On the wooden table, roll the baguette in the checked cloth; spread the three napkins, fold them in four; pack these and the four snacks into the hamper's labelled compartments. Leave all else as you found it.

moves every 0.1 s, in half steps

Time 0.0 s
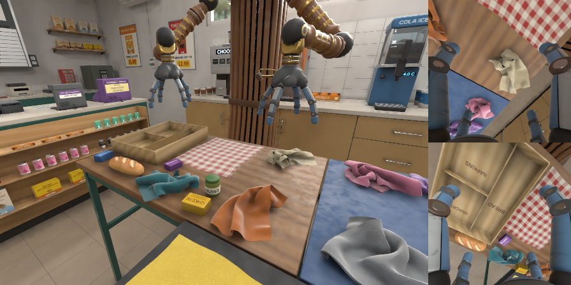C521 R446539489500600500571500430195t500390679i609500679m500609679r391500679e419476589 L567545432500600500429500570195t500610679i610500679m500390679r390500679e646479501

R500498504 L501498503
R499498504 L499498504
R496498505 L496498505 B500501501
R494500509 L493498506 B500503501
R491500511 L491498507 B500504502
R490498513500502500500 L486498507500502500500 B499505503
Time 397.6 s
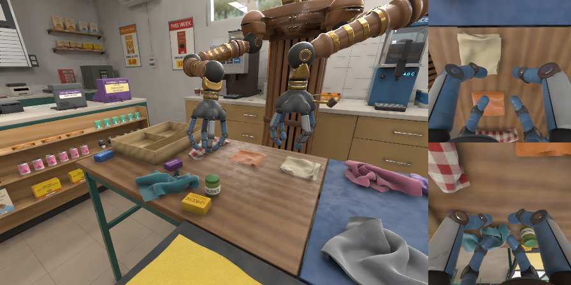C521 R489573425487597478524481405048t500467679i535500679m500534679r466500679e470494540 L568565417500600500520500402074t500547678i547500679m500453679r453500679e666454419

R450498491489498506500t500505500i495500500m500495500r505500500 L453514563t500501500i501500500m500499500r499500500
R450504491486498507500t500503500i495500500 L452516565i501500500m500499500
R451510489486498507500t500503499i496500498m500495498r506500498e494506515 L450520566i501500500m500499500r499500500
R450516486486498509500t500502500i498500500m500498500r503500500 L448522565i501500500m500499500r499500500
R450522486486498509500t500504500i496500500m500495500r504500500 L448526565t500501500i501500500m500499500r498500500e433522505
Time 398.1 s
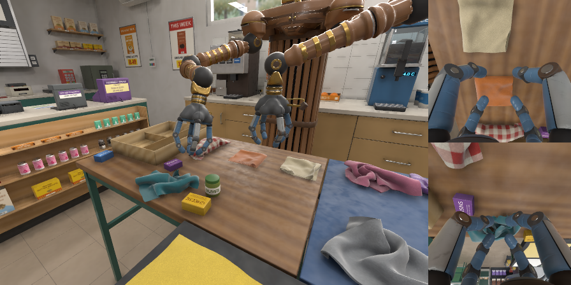C521 R474576420481592466528472408038t500471679i530500678m500529678r472500679e467495546 L554571435500600500520500402077t500548678i548500679m500452679r452500679e650459419

R454524486488498508500i497500501m500497501 L450528560i501500500m500499500r499500500
R460522486488498508500t500503500i496500500m500496500r503500500 L452526554t500502500i501500500m500498500r499500500
R473516491491498507500t500503499i496500498m500496498r505500498 L460528546i501500500m500499500r499500500
R484510496t500507497i490500495m500489495r512500495 L467532539
R494502498497500501500t500500501i499500500m500500501r500500501 L474534528e457528511
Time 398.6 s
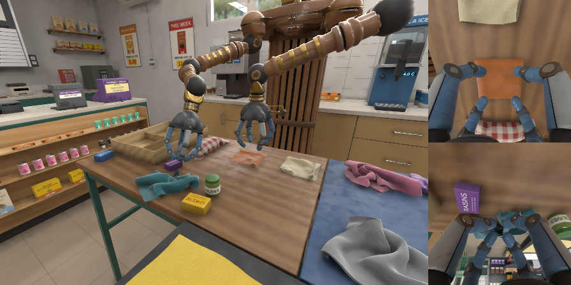C521 R465581417477589460531467411025t500477678i523500677m500522677r479500677e467500548 L543579447501600500520500402080t500550678i549500679m500450679r450500679e635466422

R502500501t500498501m500503502r497500502 L478536522
Ri504500503 L481536516
L486536514
L492534510
Rr499500500 L498528506
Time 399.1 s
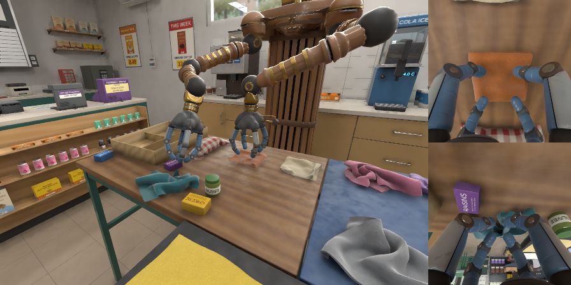C521 R465581417477588459531467411030t500475679i525500679m500525679r476500679e467500548 L537590452501600500520500402080t500550678i549500679m500450679r450500679e628474424

L501524503e494516504
L502520501e494514504
L502516501e497512503
L503512503
L502506501
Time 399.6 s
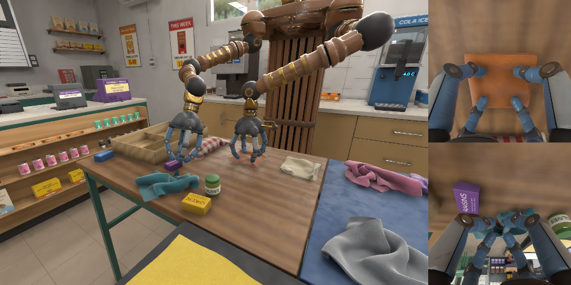C521 R465581417477588459531467411030t500475679i525500679m500525679r475500679e467500548 L537595452500600500520500402080t500550678i549500679m500450679r450500679e626477425

L502502501
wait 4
R504496500
Lm499499500
hold
R502498501
hold
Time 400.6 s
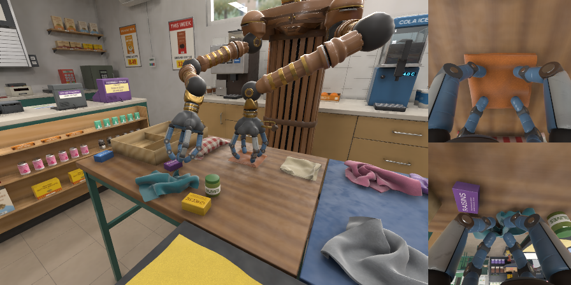C521 R465581417477588459531467411030t500475679i525500679m500525679r475500679e467500548 L537595452500600500520500402080t500550678i549500679m500450679r450500679e626477425

L502500501i501500500
L500500496r499500501
L496500490
L489500478
L483500467
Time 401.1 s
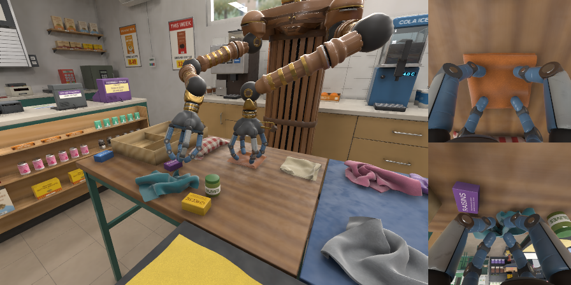C521 R465581417477588459531467411030t500475679i525500679m500525679r475500679e467500548 L535595448500600500520500402081t500550678i550500679m500450679r451500679e626478425

L480500459
L481500456m501500500e487508506
L484500455e487506506
L486500454i499500500e487508506
L489500457e487510506
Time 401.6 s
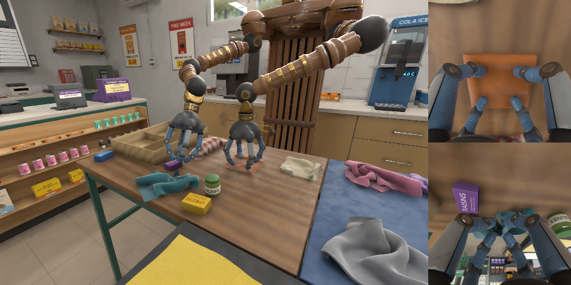C521 R465581417477588459531467411030t500475679i525500679m500525679r475500679e467500548 L530595436500600500520500402081t500550678i550500679m501450679r451499679e624479426

L491500458r498501500
L493500458m499500500
L497500458
L503500454r498502501
L509500450t500500501
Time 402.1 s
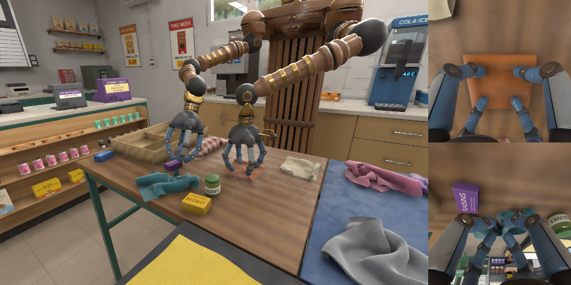C521 R465581417477588459531467411030t500475679i525500679m500525679r475500679e467500548 L528595425500600500519500402080t500550678i549500679m500450679r450500679e624481426

L516500450e504504500
L520500450e507502499
L525500450e512506498
L529500455r499501500e514508497
L532500463e517506496
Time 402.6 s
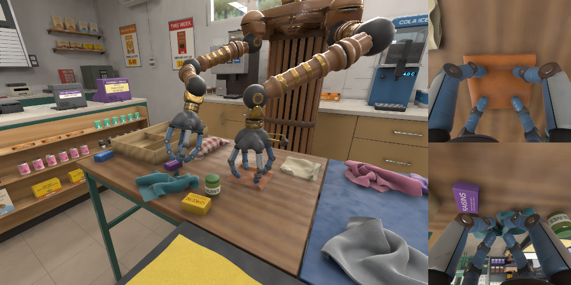C521 R465581417477588459531467411030t500475679i525500679m500525679r475500679e467500548 L534595410500600500520500402080t500549679i549500679m499450679r450500679e628480425

L534500468
L536500469m501500500
L537500472r500501500
L539500473m501501500
L539500473t500501500e523502496
